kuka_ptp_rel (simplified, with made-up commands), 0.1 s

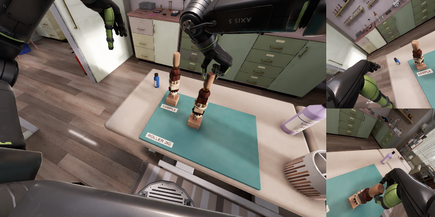R joints 127 8 -121 81 -76 102 -46, 510 -109 351, 0 0 -100, 25 -97 0, 15, tips 15 25 124, 16 68 125, 7 43 66, -9 40 59, -21 40 54. L joints 103 47 -65 93 74 -98 41, 533 248 457, 0 0 -100, -100 0 0, 96, tips 15 12 123, 21 -106 124, 4 -106 125, -13 -107 122, -28 -104 102. Torso joints 405. Camera 98 14 630, 62 10 -77, 16 -99 0

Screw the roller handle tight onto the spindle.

R: PTP_REL {A1 -1.62, A2 -2.12, A3 -1.26, A4 -6.22, A5 4.37, A6 3.61, A7 6.41}
R: GRIP(0.6)
